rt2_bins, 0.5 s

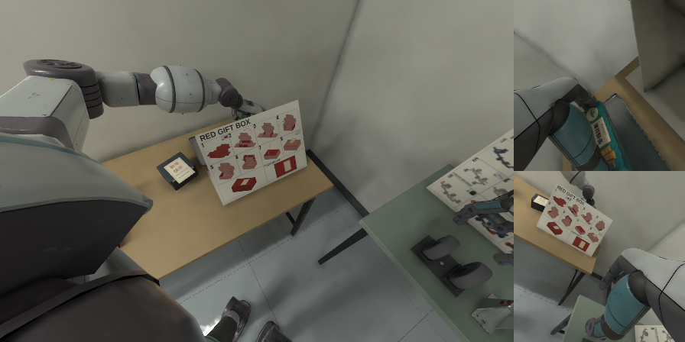R 462 -286 335, 0 1 -100, 57 82 0, 39, tips 21 17 153, 22 99 155, 8 54 93. L 742 443 69, 7 13 -99, -85 52 1, 119, tips 22 20 149, 30 -130 153, 6 -132 154. Base. Camera 133 38 721, 49 30 -82, 52 -85 0

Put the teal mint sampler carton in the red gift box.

0 128 128 128 128 128 128 170 128 128 128 128 128 128 128 128 128 140 140 172 128 128 128 6 128 128 128 128 128 128 128 128 128 128 128 128
